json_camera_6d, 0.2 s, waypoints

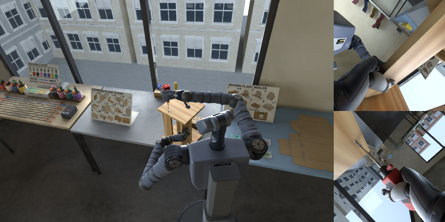R -12 -142 1542, -25 -56 79, -90 44 3, 0, tips 23 33 125, 21 47 113, 5 33 94, -8 32 94, -27 43 104. L 146 139 1651, 54 -75 39, -82 -34 46, 11, tips 15 -32 124, 21 -59 125, 3 -59 125, -13 -58 121, -28 -56 108. Base. Camera 2225, -8 -74 -67
{"right": {"position": [-0.012, -0.142, 1.542], "rotation": [0.366, 0.700, 0.614, -0.896, 0.444, 0.028], "gripper": 0.000, "thumb": [0.023, 0.033, 0.125], "index": [0.021, 0.047, 0.113], "middle": [0.005, 0.033, 0.094], "ring": [-0.008, 0.032, 0.094], "little": [-0.027, 0.043, 0.104]}, "left": {"position": [0.146, 0.139, 1.651], "rotation": [0.213, 0.566, 0.797, -0.817, -0.344, 0.463], "gripper": 0.011, "thumb": [0.015, -0.032, 0.124], "index": [0.021, -0.059, 0.125], "middle": [0.003, -0.059, 0.125], "ring": [-0.013, -0.058, 0.121], "little": [-0.028, -0.056, 0.108]}, "base": [0.000, 0.000, 0.000]}

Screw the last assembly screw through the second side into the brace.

{"right": {"position": [-0.010, -0.137, 1.546], "rotation": [0.375, 0.703, 0.604, -0.897, 0.440, 0.045], "gripper": 0.000, "thumb": [0.020, 0.054, 0.119], "index": [0.019, 0.033, 0.104], "middle": [0.006, 0.026, 0.078], "ring": [-0.006, 0.025, 0.085], "little": [-0.017, 0.036, 0.098]}, "left": {"position": [0.146, 0.139, 1.651], "rotation": [0.216, 0.567, 0.795, -0.820, -0.337, 0.463], "gripper": 0.000, "thumb": [0.023, -0.084, 0.087], "index": [0.019, -0.031, 0.112], "middle": [0.005, -0.048, 0.121], "ring": [-0.012, -0.054, 0.119], "little": [-0.027, -0.054, 0.108]}, "base": [0.000, 0.000, 0.000]}
